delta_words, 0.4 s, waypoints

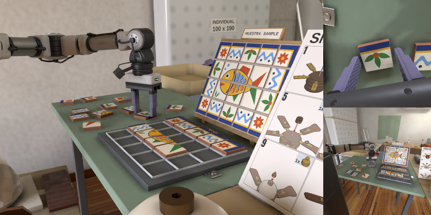R -64 264 931, 0 100 0, -77 0 63, 60. Base. Camera 285, -1 26 96, 100 4 0

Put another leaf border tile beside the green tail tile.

R down 4 tipaway 0 close 13 B500500500
